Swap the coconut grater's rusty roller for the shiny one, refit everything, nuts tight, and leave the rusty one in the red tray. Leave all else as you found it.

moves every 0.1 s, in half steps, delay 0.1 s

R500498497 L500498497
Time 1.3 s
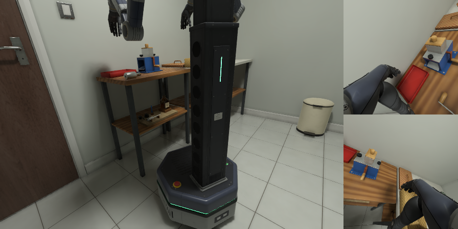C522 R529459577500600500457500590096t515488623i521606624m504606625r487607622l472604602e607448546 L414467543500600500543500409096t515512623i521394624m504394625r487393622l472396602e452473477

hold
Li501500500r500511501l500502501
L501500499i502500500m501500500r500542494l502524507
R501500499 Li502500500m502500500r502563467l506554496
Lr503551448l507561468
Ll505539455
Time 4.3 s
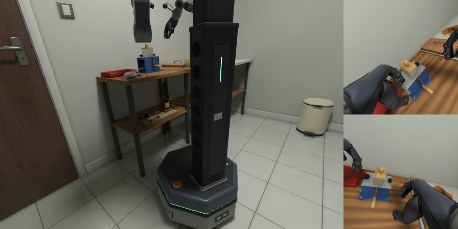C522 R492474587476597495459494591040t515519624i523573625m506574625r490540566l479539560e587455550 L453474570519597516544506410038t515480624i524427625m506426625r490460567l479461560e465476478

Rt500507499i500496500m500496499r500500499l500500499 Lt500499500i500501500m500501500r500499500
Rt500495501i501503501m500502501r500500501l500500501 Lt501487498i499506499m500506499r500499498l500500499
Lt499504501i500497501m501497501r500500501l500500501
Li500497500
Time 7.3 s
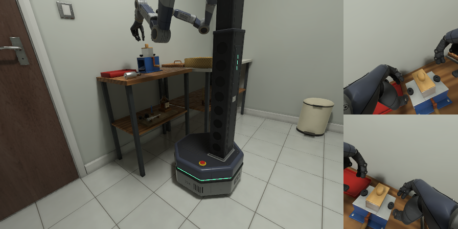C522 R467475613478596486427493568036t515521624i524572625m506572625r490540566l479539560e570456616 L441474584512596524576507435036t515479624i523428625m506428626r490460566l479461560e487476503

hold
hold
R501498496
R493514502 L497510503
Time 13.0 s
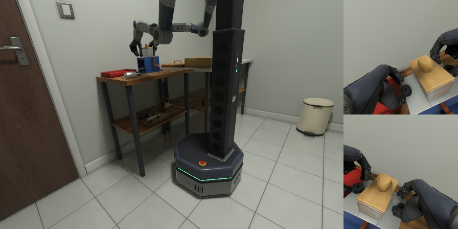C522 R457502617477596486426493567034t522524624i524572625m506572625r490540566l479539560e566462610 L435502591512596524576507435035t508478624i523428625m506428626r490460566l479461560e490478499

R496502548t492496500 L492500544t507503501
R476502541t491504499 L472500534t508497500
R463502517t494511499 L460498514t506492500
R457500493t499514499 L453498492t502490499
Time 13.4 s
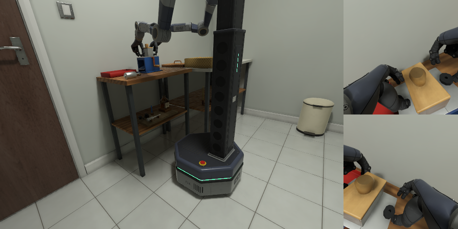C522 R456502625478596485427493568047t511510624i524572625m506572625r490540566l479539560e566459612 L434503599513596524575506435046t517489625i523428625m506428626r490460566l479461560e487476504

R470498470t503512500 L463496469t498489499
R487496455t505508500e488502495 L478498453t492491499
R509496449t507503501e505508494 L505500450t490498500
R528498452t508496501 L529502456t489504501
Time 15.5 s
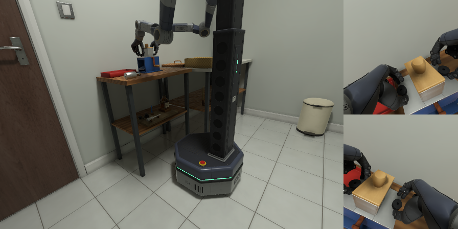C522 R459502619478596486427493568039t516518625i524572625m506572625r490540566l479539560e569462610 L436502593513596524576506435037t515480624i523428625m506428626r490460566l479461560e491478499

R472498534t498506499 L472498531t500497500
R462500514t500511499 L462500512t499493499
R459500492t504512499 L457500491t498492499
R469498469t505509499e472492501 L465500468t495492499
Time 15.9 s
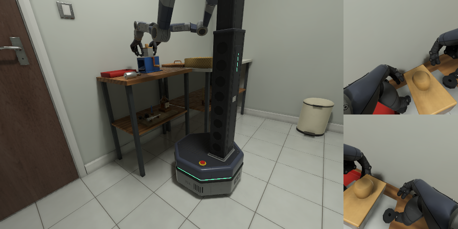C522 R454502625478596485427493568038t511519624i524572625m506572625r490540566l479539560e564459612 L432502599513596524576506435038t521481625i523428625m506428626r490460566l479461560e486475505

R485496454t506505499 L481502453t492497500
R508498450t506499500 L509502451t491502500
R528500458t505494501 L531502460t493506501
R540500483t502492502 L542498484t497506501
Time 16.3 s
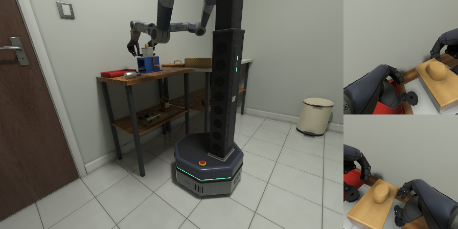C522 R451502617478596486426493567028t518530623i524572625m506572625r490540566l479539560e561459612 L429502591512596524576507435030t512473623i523428625m506428626r490460566l479461560e486477502

R543500507t499493502 L541498508t500505501
R529502527t498495501 L528500529t503504500
R510502539t496498500 L512500538t506502500
R489500539t495501500 L492500539t507499500
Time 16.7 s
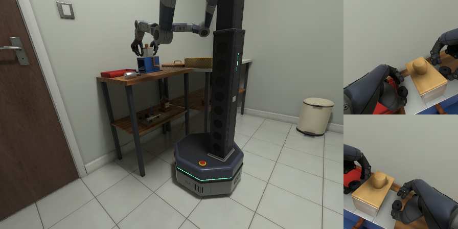C522 R459501619477596486427493568040t519517625i524572625m506572625r490540566l479539560e568462610 L436502593512596524576507435040t510483624i523428625m506428626r490460566l479461560e490478500

R473500532t496506500 L470500530t504496500
R459500512t499508500e462478512 L459500509t501496500
R458500489t501506500e461482505 L457500488t499495500
R472498466t502503500e471494496 L472500466t496497500
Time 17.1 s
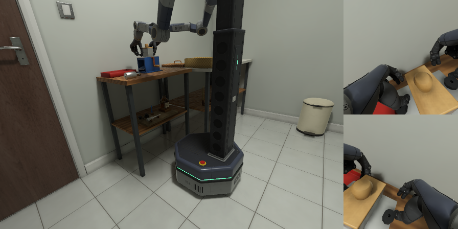C522 R453502625478596485427493568035t512522625i524572625m506572625r490540566l479539560e564458613 L431502599512596524576506435035t519478624i523428625m506428626r490460566l479461560e486475506

R490496455t503501500 L490500455
R512498454t503497500 L514500456t496503500
R531500463t502494500 L531498466t498504500
R544502481t499493500 L543498483
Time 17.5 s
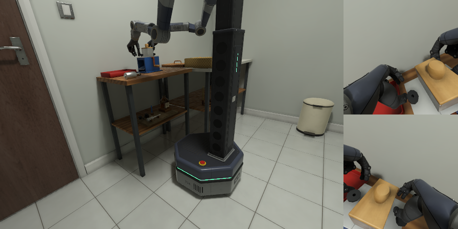C522 R452502617478596486427493568031t517526624i524572625m506572625r490540566l479539560e561459612 L429502591512596524576507435032t513475624i523428625m506428626r490460566l479461560e487477502

R547500497 L548498498t501504500
R530500503 L531500504t502502500
Rt499500500 L510500501t501500500
hold
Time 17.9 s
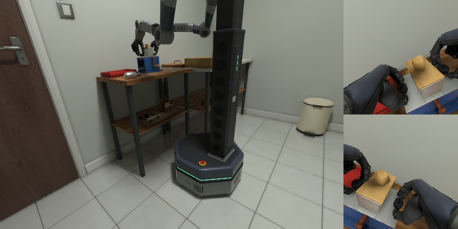C522 R460502616477596486427493568037t516520624i524572625m506572625r490540566l479539560e569463609 L437502590512596524576507435037t514480624i523428625m506428626r490460566l479461560e491479498

R498498496
hold
hold
R503498500 L503500500
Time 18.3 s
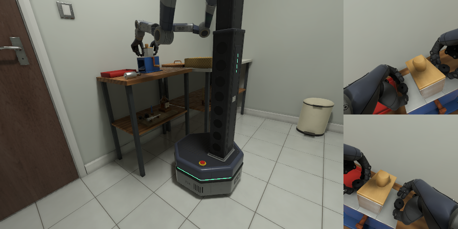C522 R459502616478596486427493568036t515521624i524572625m506572625r490540566l479539560e569463609 L436502590512596524576507435036t515479624i523428625m506428626r490460566l479461560e491479498

hold
R501500501
hold
L501498499
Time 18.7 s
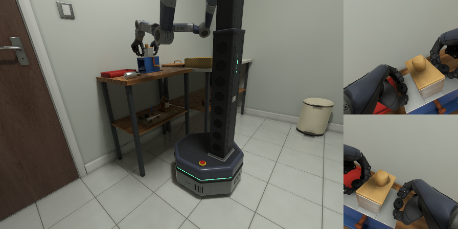C522 R459502617478596486427493568036t515521624i524572625m506572625r490540566l479539560e569463609 L437502590512596524576507435036t515479624i523428625m506428626r490460566l479461560e491479498

hold
R501498496500508500500t500502500i500499500m500499500 L501498499500508500500t500498500m500502499l500500499
R504498493500522500500t500507499i499497499m500497499r500500498l500500499 L504498498500524500500t501493499i500502500m500504499r500500498l500500498
R504500493500524500500t500505500i500495500m500495500r500501500l501500500e488508489 L504500498500524500500t500495500i500504500m500505500r500500499l500500499
Rr500501500 L503500497
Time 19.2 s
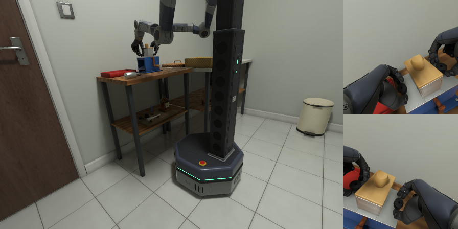C522 R459502616477596487432493573033t515523624i524571625m506571625r490540566l479539560e568464608 L437502590514596523570507429033t515477624i523428625m506430625r490460566l479461559e490479498

Rt500502501i500497501m500496501r500500501 Lt500498500i500504500m500504500r500500501l500500501
Rt500503500i500495500m500495500 Lt500497500i500504500m500505500
Rt500504500i500495500m500495500 Li500504500m500505500
Rt500499500i500494500m500500499 Lt500502500i500504500m500499500
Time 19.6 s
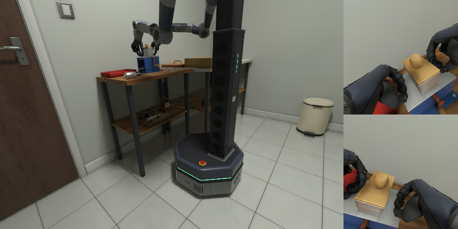C522 R460502616476596488436493577025t515526625i524566626m506566626r490540566l479539560e568464607 L437502590515596522567507426025t515473624i523433625m506434625r490460566l478461559e490479498

Rt500503499i500498499m500498499 Li500504500m500499499
Rt500509498i499497499m500496498r500500498l500500498 Lt500499500i500499500m500502499
Rt501512497i499496498m500494498r500500497l500500497 Lt500494499i500501499m500505499r500500499l501500499
Rt501510498i499497499m500496499r500500497 Lt501489498i500503499m500507498r500500497l501500497
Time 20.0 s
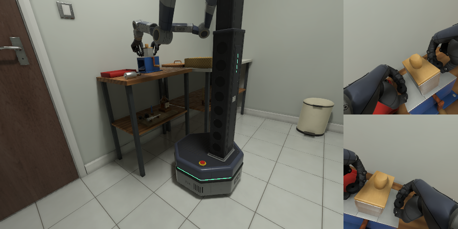C522 R459502616476596488436493577023t515526624i524564625m506565625r490540566l479539559e568464607 L437502590515596522567507426025t515475624i524436625m506433625r490460566l478461560e490479498

R500500497t501510498i499496499m500495499r500500497l501500497 Lt501488497i499505499m500507498
Ri499495499r500500497 Lm500507497r500500497l501500497
Rm500495498r500500497l501500498 Lm500508498r500500497l501500498
R501500499t501511497m500494498r500500497l500500498 Ll500500498
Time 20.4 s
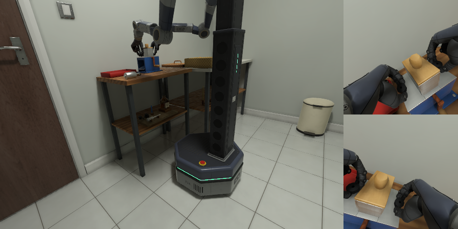C522 R459502616476596488436493577022t515528624i524564625m506565625r490540562l479539556e568464607 L437502590515596522567507426021t515472624i523436625m506434625r490460563l479461557e490479498

R501500499500496500500t501512497i499494498l500500498 L501498499500498500500r500500497l500500498
R501498499500484500500r500501497l500500498 L501498499500484500500
R500498500500470500500l500501498 L503498497500468500500m500508497r500500497l500499498
R500496500500462500500t501513497 L504496498500462500500
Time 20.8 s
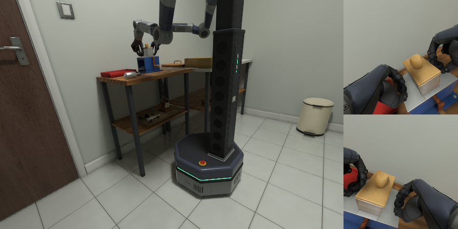C522 R459502616477596487432493573021t515528624i523563625m506564625r491540559l479539553e568464608 L437502590514596523571506429021t516472624i523436625m506435626r491460560l479461554e490479498

R500496500500462500500r499501499 L504494498500462500500
R501496499500464500500r499501499l500501499e506470529 L503494497500464500500t500488497i500505498r499499498l500499498
R501494499500466500500 L503494497500466500500m499509496
R500494500499476501500 L503494497501476501500t500487496
